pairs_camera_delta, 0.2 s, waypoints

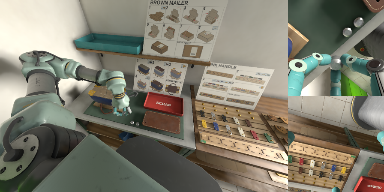R 455 197 218, 0 69 72, -86 -36 35, 142, tips 0 -82 147, 71 41 147, -71 41 147. L -123 100 583, 0 69 72, 87 36 -34, 18, tips 0 17 146, 15 -9 146, -15 -9 146. Base. Camera 1412, 0 -69 -72

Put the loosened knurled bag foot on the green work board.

R: position x=+0 y=+0 z=+0 | L: position x=+1 y=+24 z=+25 rotation rx=+0.0 ry=+24.8 rz=+25.4 grip=-15 thumb thumb_x=+0 thumb_y=-12 thumb_z=-6 index index_x=-15 index_y=+9 index_z=-8 middle middle_x=+16 middle_y=+9 middle_z=-9 | base forward=+0 left=+0 turn_left=+0.0
